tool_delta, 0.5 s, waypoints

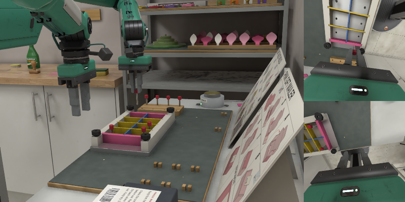R -192 232 838, 0 100 0, -31 0 -95, 40. L -65 265 1188, 0 100 -1, -95 1 31, 13. Base. Camera 1231, -1 25 97, 100 4 0

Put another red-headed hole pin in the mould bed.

R500501500500500500500 L620514511500500500497 B500500500
